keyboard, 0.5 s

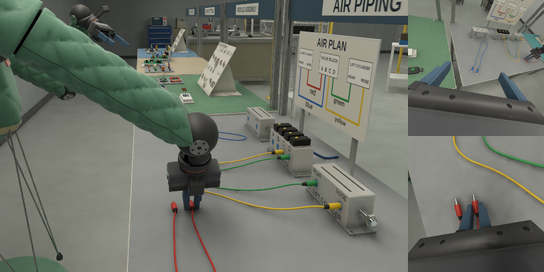R -30 420 739, -7 94 34, 98 0 20, 13. L -352 115 1518, 79 53 -29, -26 -13 -96, 110. Camera 434, 0 32 95, 100 0 0

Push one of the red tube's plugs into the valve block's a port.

R> d1 r14 w1 x13
